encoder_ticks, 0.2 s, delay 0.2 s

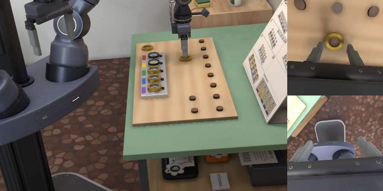R joints 79 -35 84 97 14 89 3, 336 -100 1134, 0 0 -100, 0 -100 0, 110. L joints 29 23 -28 101 -2 43 -13, 310 533 853, 0 0 -100, 62 -79 0, 58. Torso joints 487. Camera 1263 -812 1583, -58 65 -49, 78 62 -9
2944,1655,3007,3149,2211,3057,2086,110,2373,2313,1735,3192,2023,2532,1900,58,487

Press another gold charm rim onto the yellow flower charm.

2945,1655,3008,3148,2211,3058,2086,110,2384,2328,1739,3190,2029,2517,1893,58,487
